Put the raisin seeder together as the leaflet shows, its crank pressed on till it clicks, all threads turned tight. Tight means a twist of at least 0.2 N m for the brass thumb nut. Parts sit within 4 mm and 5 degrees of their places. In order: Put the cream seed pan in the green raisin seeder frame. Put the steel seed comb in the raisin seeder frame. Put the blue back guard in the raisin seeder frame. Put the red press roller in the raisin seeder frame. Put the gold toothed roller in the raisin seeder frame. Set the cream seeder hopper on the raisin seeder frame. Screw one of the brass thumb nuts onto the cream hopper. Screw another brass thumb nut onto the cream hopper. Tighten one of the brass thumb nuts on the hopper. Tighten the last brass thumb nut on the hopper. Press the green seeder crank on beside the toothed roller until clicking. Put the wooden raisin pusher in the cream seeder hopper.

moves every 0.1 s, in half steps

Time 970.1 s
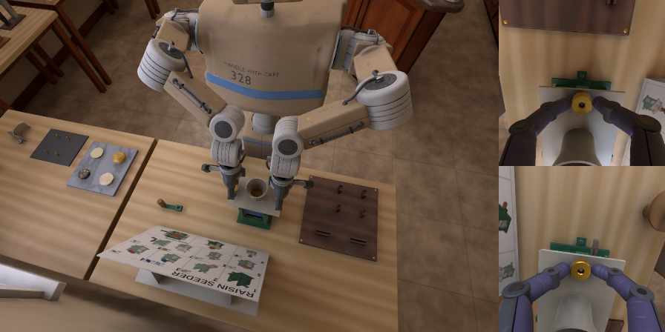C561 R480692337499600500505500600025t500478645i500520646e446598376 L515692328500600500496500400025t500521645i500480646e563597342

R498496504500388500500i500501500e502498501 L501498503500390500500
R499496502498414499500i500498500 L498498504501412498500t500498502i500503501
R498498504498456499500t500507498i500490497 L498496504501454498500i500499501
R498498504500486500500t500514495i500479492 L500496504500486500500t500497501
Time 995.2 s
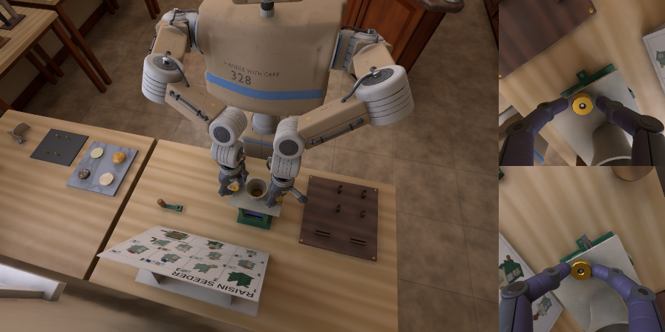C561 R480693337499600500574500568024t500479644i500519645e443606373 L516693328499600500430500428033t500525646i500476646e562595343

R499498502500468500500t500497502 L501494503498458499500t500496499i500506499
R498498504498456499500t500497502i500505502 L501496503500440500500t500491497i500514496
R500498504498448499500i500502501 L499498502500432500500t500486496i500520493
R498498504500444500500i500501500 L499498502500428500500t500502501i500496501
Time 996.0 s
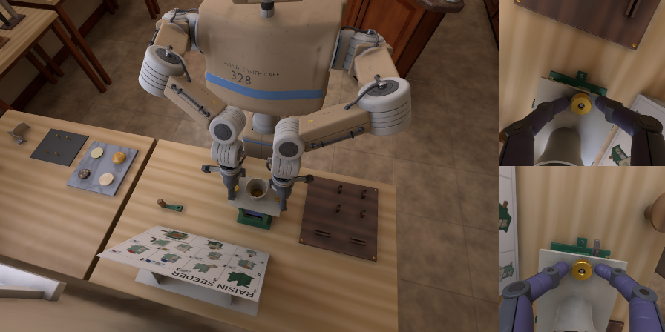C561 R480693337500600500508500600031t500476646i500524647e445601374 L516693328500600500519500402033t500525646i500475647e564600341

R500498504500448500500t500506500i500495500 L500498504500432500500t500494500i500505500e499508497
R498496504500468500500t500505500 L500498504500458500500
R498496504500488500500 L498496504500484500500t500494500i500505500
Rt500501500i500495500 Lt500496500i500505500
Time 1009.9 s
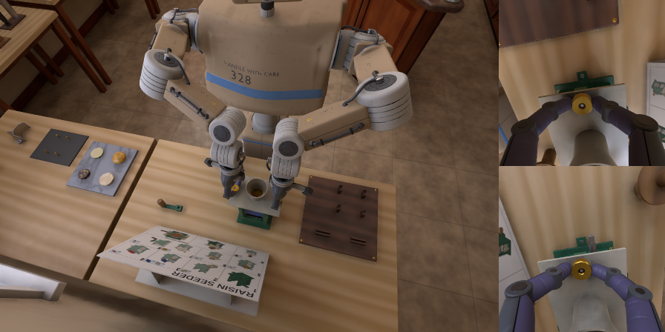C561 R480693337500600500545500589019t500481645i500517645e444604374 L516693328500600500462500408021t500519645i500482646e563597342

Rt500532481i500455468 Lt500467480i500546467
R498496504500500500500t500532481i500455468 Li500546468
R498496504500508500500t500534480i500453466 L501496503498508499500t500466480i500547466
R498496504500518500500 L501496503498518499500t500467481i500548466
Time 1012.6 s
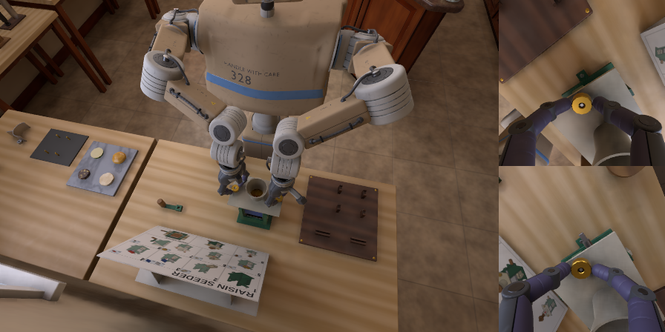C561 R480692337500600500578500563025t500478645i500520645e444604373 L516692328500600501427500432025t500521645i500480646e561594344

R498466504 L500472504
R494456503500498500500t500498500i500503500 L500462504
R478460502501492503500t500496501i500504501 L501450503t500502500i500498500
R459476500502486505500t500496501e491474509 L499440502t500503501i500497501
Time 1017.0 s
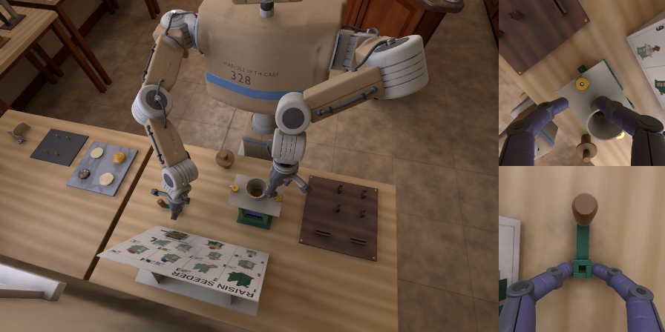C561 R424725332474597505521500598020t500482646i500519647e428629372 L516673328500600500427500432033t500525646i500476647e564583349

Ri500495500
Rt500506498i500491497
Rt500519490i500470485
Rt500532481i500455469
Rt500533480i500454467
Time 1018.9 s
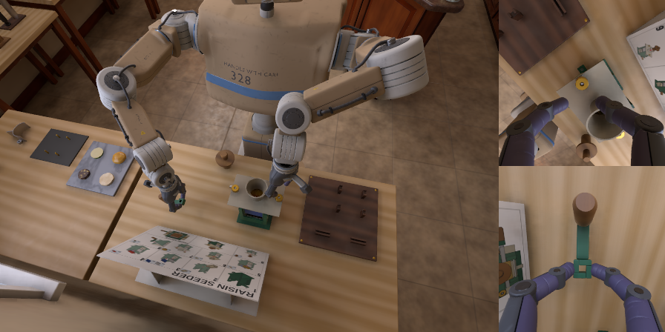C561 R430712334504600498522501598015t500484645i500517646e405618380 L516673328500600501427500432033t500525646i500476647e564583349

R549472523485502437500t500529484i500458473
R554478523485502437500t500532481i500455469e419532567
R555482524486502435500t500534478i500451463
R557486525486500435500
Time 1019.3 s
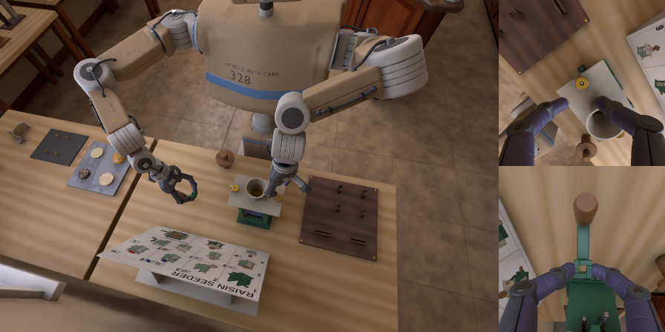C561 R442707339548587488523501597014t500485645i500517646e386624394 L516673328500600500427500432033t500525646i500476647e564583349

R557490525484500434500
R558492523484502434500t500533479
R559494521485502437500
R559496521485502439500
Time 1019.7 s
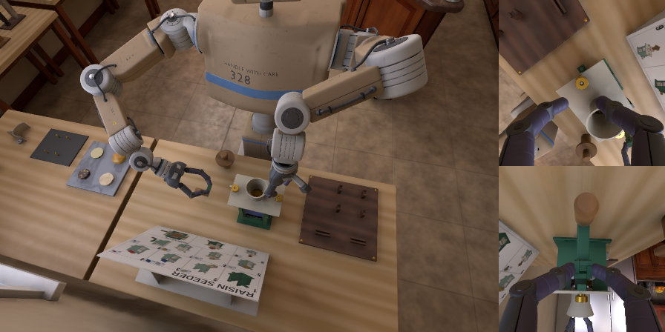C561 R455705343582554480524499597014t500486645i500517646e380640406 L515673328500600500427500432033t500525646i500476647e564583349

R555498517489500450500
R549500511491500463500
R537500504494502478500t500531481i500453466
R526500503497502489500t500526486i500459474
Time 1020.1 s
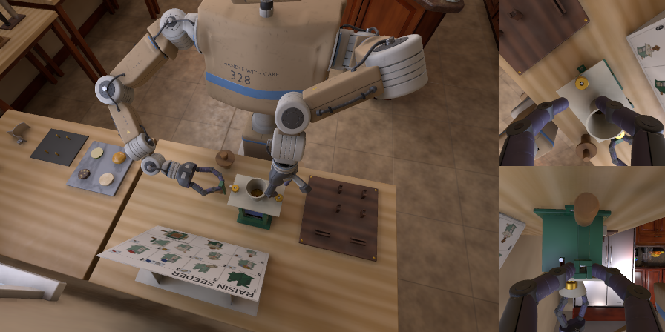C561 R465704346593528478524498597014t500486645i500517646e382651409 L516673328500600500427500432033t500525646i500476647e564583349

Rt500520490i500466481
R505498503t500515494i500474488
R504498502500500500500t500515494
hold
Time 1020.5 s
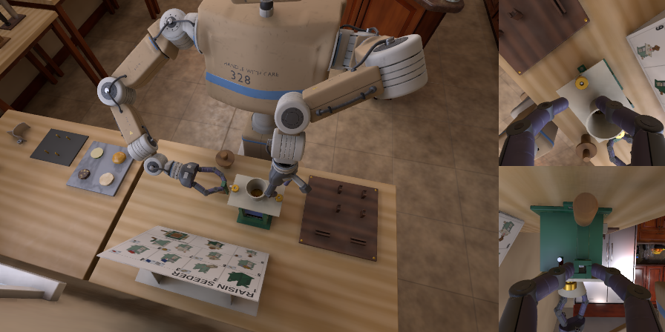C561 R466704346594526477524498597016t500484645i500517646e383653409 L515673328500600500427500432033t500525646i500476647e564583349

hold
R504496500
R509496500501500503500
R514496499502500505500
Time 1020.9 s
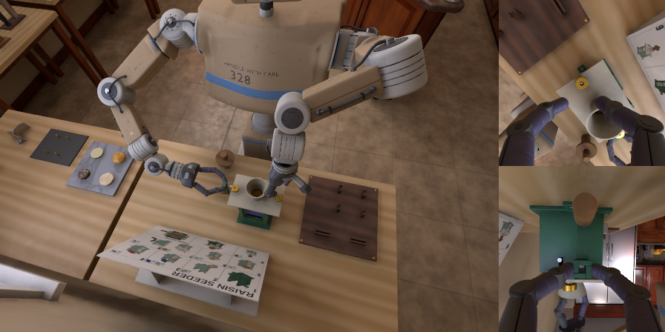C561 R467704345593527477524498597016t500484646i500517646e383653409 L515673328500600500427500432033t500525646i500476647e564583349

R517496498
R518496496501500503500
R518496496
R514496499
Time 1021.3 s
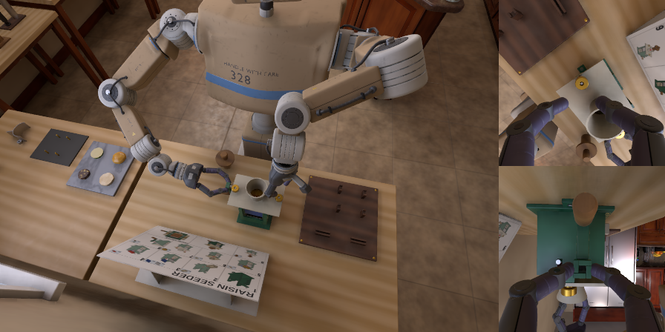C561 R471704344593529478524498597016t500484646i500517646e384653407 L516673328500600500427500432033t500525646i500476647e564583349

R512498500
Rt500518492i500472486
Rt500522489i500467482
Rt500526487i500463478
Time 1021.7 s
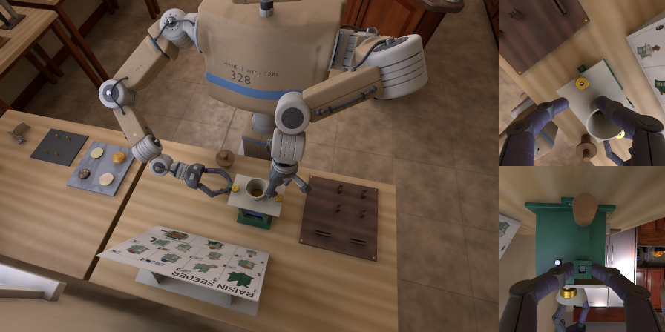C561 R471704344593529478524498597015t500484645i500516646e385653407 L516673328500600500427500432033t500525646i500476647e564583349

Rt500529484i500459473
Rt500532481i500455468
Rt500534478i500452463
hold
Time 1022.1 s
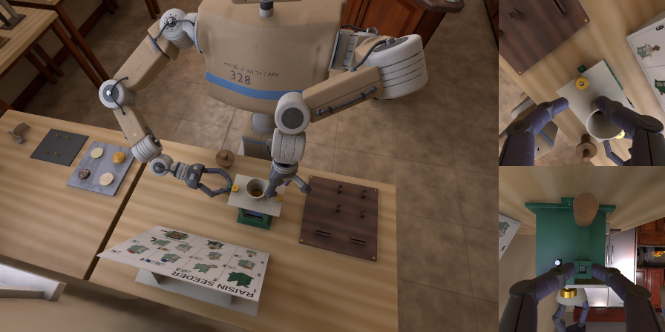C561 R471704344593529478524498597014t500485645i500516646e385653407 L516673328500600500427500432033t500525646i500476647e564583349

R504496502
Rt500533479
hold
hold
R505498498
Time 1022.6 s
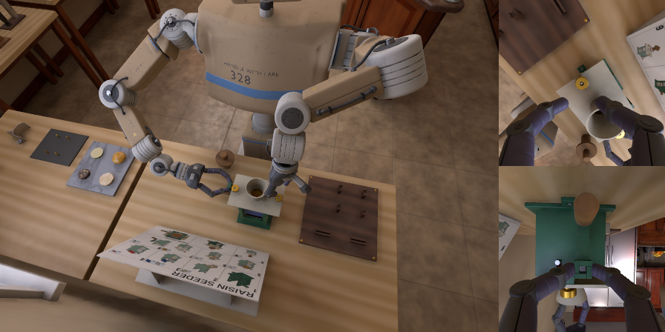C561 R472704344593529478524498597014t500485645i500517646e385653407 L515673328500600500427500432033t500525646i500476647e564583349

R510498499
R514496499
R519496499
R520496497
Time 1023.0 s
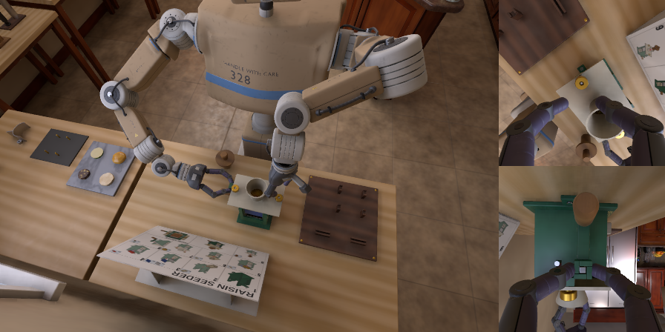C561 R473704343593529477524498597014t500486645i500517645e386653406 L515673328500600500427500432033t500525646i500476647e564583349

R525496496
R528496495
R530496496i500452465
R530496496
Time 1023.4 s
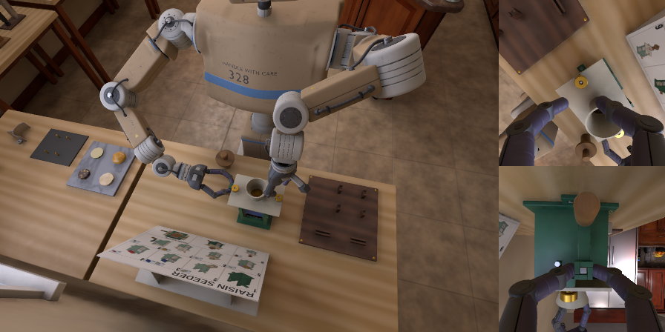C561 R474704343593530477525498597014t500486644i500517645e387654405 L515673328500600500427500432033t500525646i500476647e565583349

hold
hold
hold
R523496499
R518496501
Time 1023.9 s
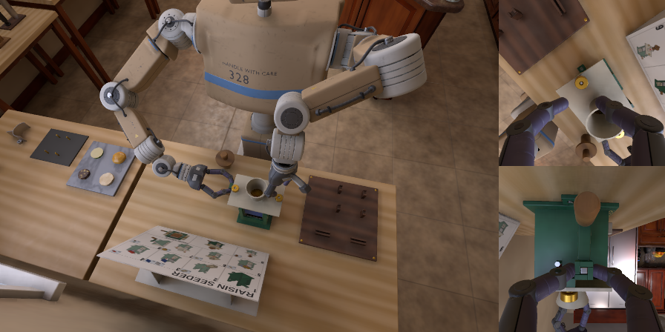C561 R474704343593530477524498597014t500487644i500517645e387654405 L515673328500600500427500432033t500525646i500476647e565583349

R507496504
R499496506
R494496506
R492498507
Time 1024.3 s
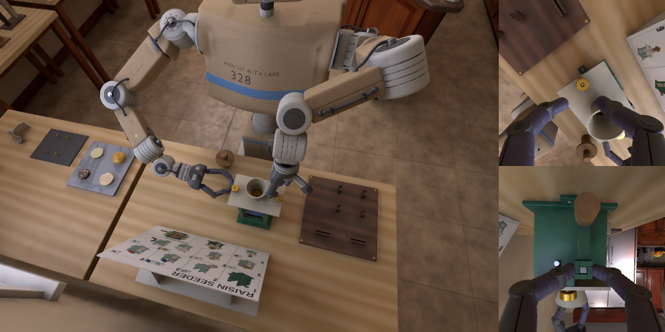C561 R473704344593529478524498597014t500486644i500517645e386653406 L516673328500600501427500432033t500525646i500476647e565583349

hold
hold
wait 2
Rt500518492i500472487
Rt500501500i500499500
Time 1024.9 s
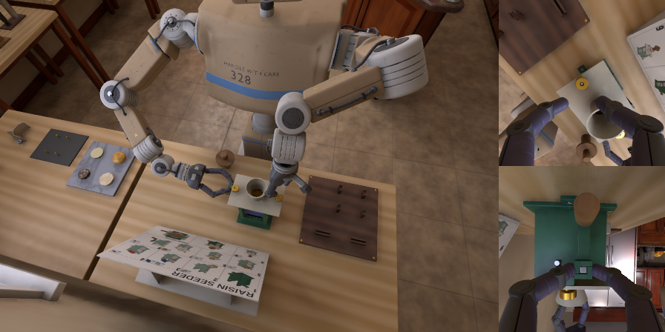C561 R473704344593529478524498597015t500485644i500517645e386653406 L516673328500600500427500432033t500525646i500476647e564583349

Rt500498500i500502500
Rt500496500i500504500
Rt500494500i500505500
Rt500492500i500506500
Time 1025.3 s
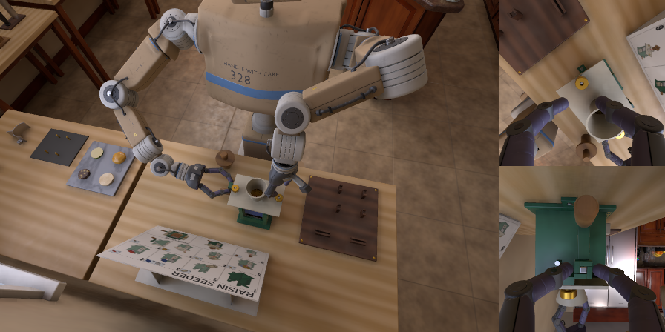C561 R472704344593529478524498597025t500480645i500522646e385653406 L515673328500600500427500432033t500525646i500476647e564583349

Rt500494501i500504501
hold
R498494504 L504494502
R490492506 L504486502
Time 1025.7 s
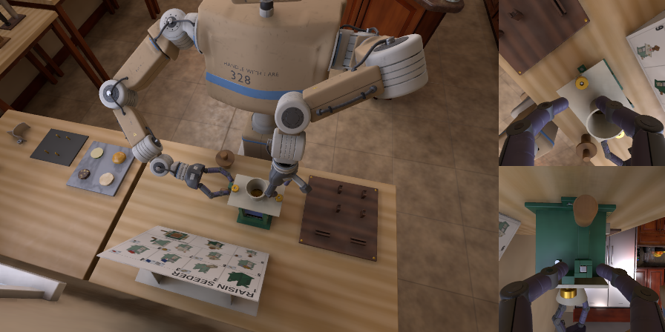C561 R471704344593529478524498597033t500475646i500525647e385653407 L516672328500600500427500432033t500525646i500476647e564583349

R479490509t500499500 L503476504
R467486514498498504500 L503472504
R465482526499494511500t500496500i500503500 L501472503
R472482539499488522500 L502474501
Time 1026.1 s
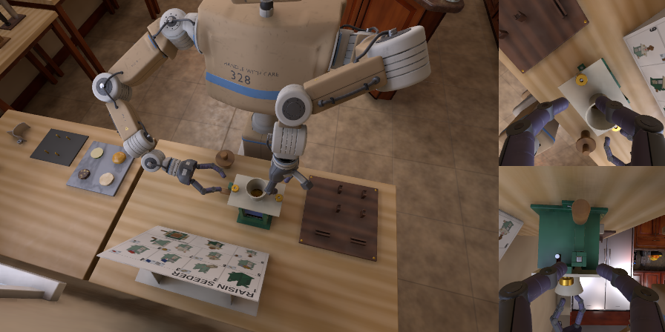C561 R464701348592534480522500598037t500473646i500526647e381649410 L515667328500600500427500432033t500525646i500476647e565580351

R484484553500482534500 L504482502
R502484567500474546500e484428487 L504490502
R511488575500468555500e497424469
R517490578500462557500
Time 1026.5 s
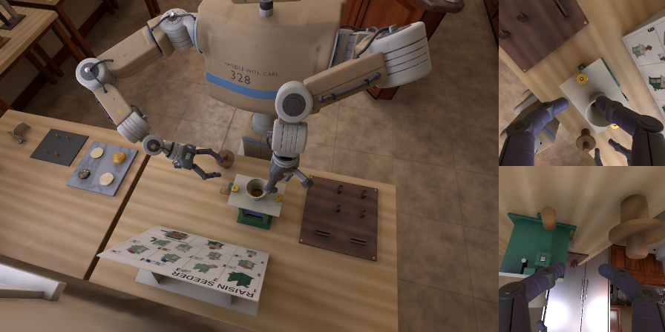C561 R463700363577563495501506600040t500471646i500528647e377635409 L515665328500600500427500432033t500525646i500476647e565579352

R517490573502462554500
R514490570502464549500
R510494556504470539500
R508496539503478527500
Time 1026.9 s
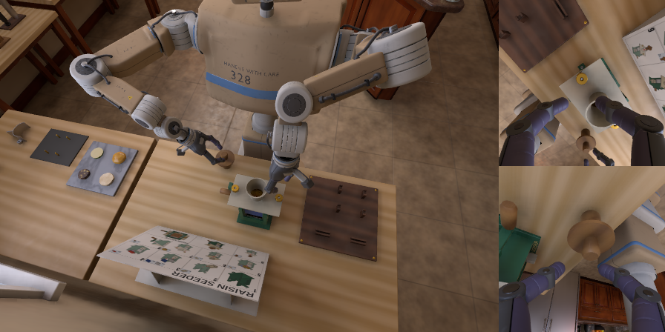C561 R465699376553584511477502597040t500471646i500528647e383624398 L515665328500600500427500432033t500525646i500476647e564579352

R506496522502488517500
R505496512
hold
hold
R502498501
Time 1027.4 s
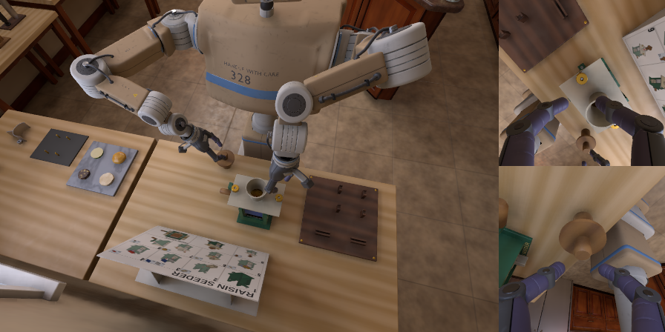C561 R465699378548587513473500596040t500471646i500528647e386621394 L515665328500600500427500432033t500525646i500476647e564579352

R504504502
R505512503
R507524504
R509536505
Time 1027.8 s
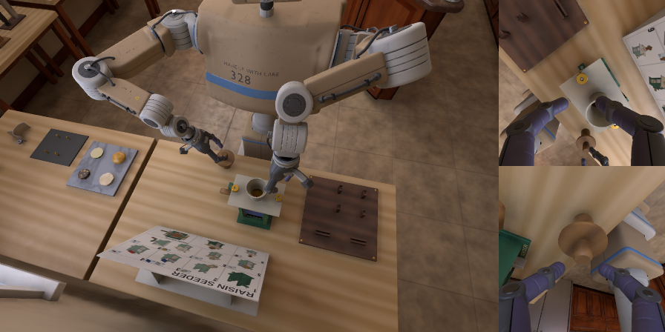C561 R465702378548587514473500596040t500471646i500528647e387624394 L515665328500600500427500432033t500525646i500476647e564579352

R507538504
R504526505
R503512504
R504504502
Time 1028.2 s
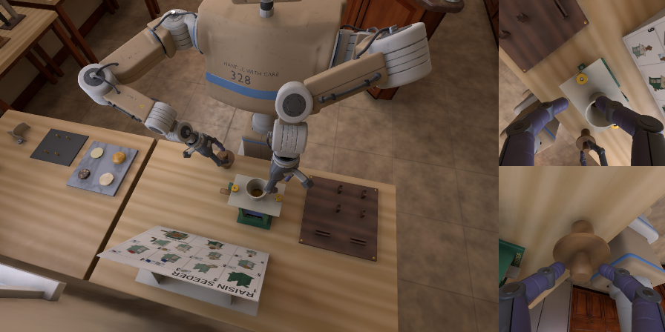C561 R466709379548587514473500596040t500471646i500528647e388628393 L515665328500600500427500432033t500525646i500476647e564579352

hold
hold
Rt500504500i500495500
hold
Rt500504500i500495500
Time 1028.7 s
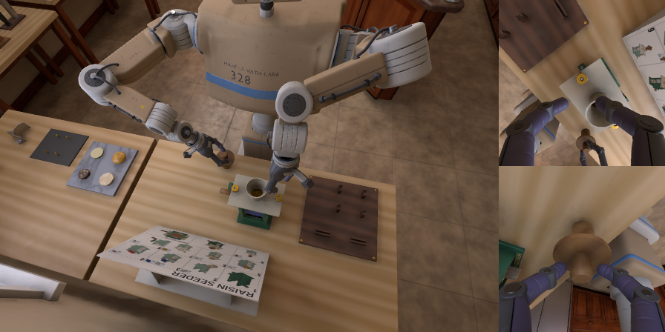C561 R466709379548587514473500596035t500474646i500525647e388628393 L515665328500600500427500432033t500525646i500476647e564579352

Rt500504500i500495500
Rt500504500i500495500
Rt500504500i500495500
Rt500504500i500495500
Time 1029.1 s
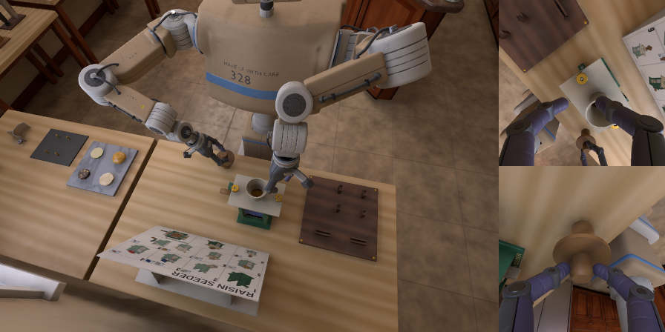C561 R466709379548587514473500596024t500479646i500520647e388628393 L515665328500600500427500432033t500525646i500476647e564579352

Rt500504501i500494500
Rt500503499i500494498
Rt500509497i500485494
Rt500515493i500477489
Rt500516493i500477489
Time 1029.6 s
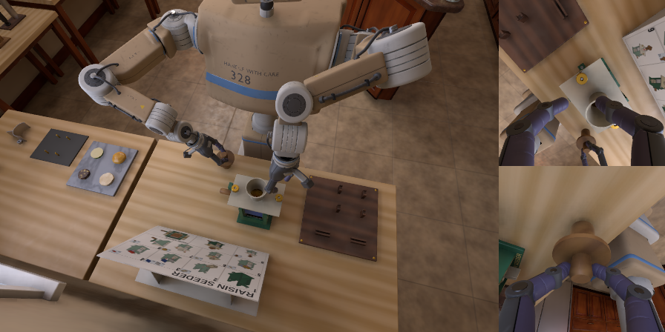C561 R466709379548587514473500596020t500480646i500517646e388628393 L515665328500600500427500432033t500525646i500476647e564579352

Rt500517493i500476490
hold
hold
R502488501
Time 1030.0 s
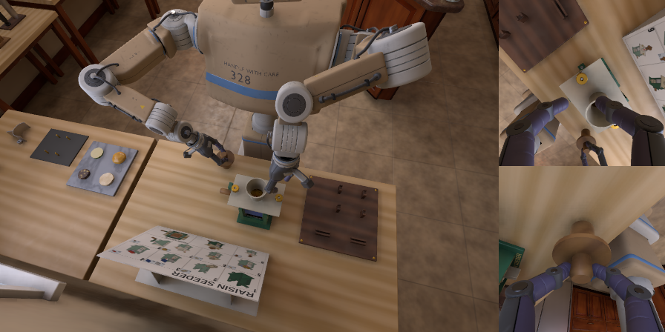C561 R466709379548587514473500596020t500481645i500517646e388628393 L515665328500600500427500432033t500525646i500476647e564579352

R502478501
R502462501
R503444499500502500500e496462503
R505424496500504500500e496446503
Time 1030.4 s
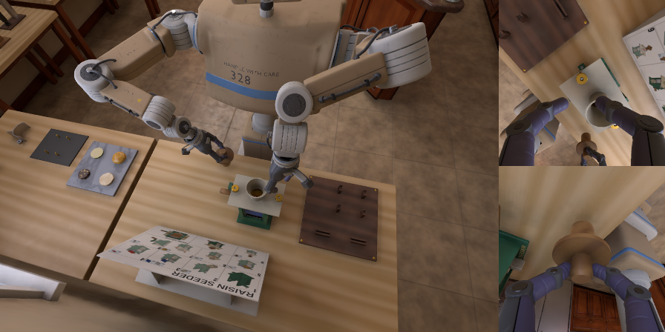C561 R467701378548587513474500597020t500481645i500517646e387623393 L515665328500600501427500432033t500525646i500476647e564579352

R509408491500506500500
R515400481500508500500
R522404473500510500500
R530406462500510500500
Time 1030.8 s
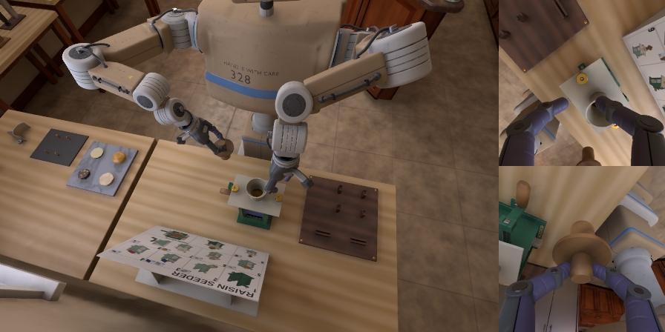C561 R469681374549587510480500598020t500481645i500517646e388611394 L515665328500600501427500432033t500525646i500476647e564579351

R536412451502510501500
R541424443502508501500
R546436434500508500500
R551446428498510499500
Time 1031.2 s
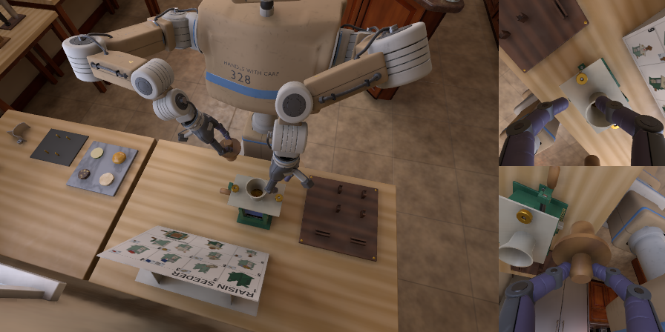C561 R478665362549587507486499599020t500481645i500517646e398601388 L516665328500600500427500432033t500525646i500476647e564579352

R554454423498510499500
R553468420498510499500
R556480419498510499500
R551494423498510499500
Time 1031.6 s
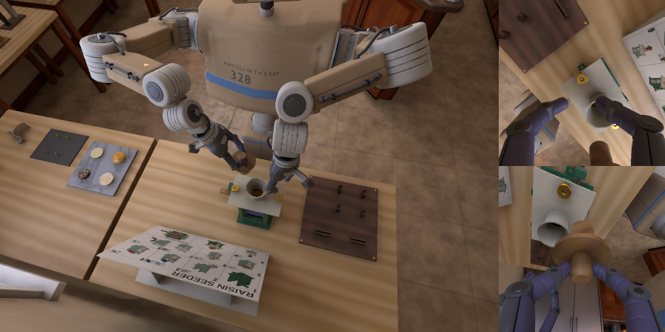C561 R490658344550587504493499600020t500481645i500517646e415596381 L516665328500600500427500432033t500525646i500476647e564579352

R543504435498510499500
R529508456
R519508474497504501500
R508506490
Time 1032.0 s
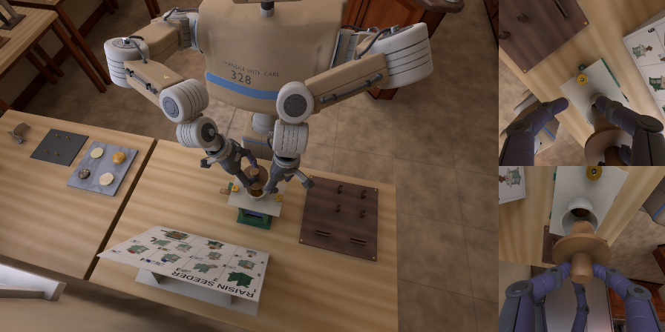C561 R497659333550587502498499600020t500481645i500517646e427597377 L516665328500600500427500432033t500525646i500476647e564579352

hold
hold
R498498504
hold
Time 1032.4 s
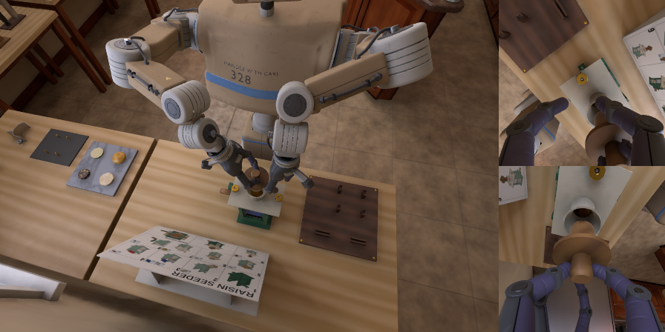C561 R498660333550587501499500600020t500481645i500517646e427597377 L516665328500600500427500432033t500525646i500476647e565579352

hold
hold
R498498504
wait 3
R500506504
R501518503
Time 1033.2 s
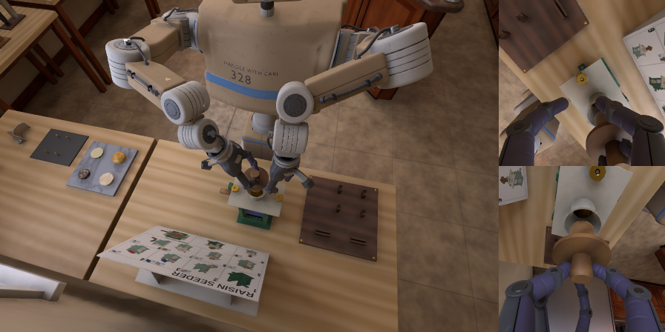C561 R497661333550587501499500600020t500481645i500517646e427597377 L516665328500600500427500432033t500525646i500476647e565579352

R501536503
R501552503
R501556503
R500552504
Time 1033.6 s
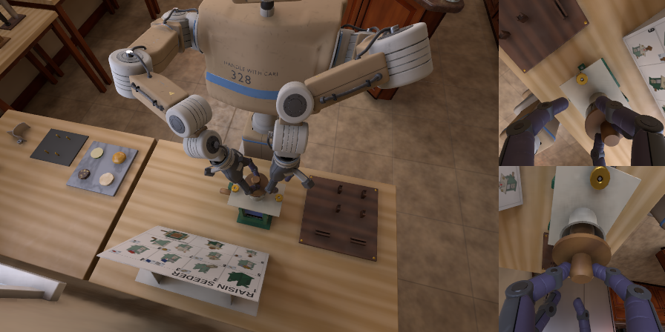C561 R498671333550587501499500600020t500481645i500517646e426604375 L516665328500600501427500432033t500525646i500476647e565579352

R500534504
R498520504
hold
R501500503
